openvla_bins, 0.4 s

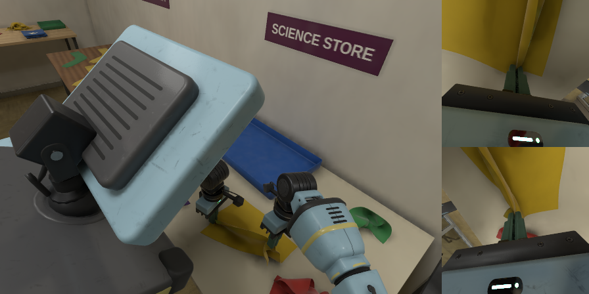R 146 268 694, -16 84 53, 78 -22 58, 2. L -26 241 829, -2 79 61, -61 47 -64, 3. Base. Camera 714, 2 -79 -62

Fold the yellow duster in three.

129 128 126 128 128 128 7 130 115 123 126 133 136 7 128 128 128
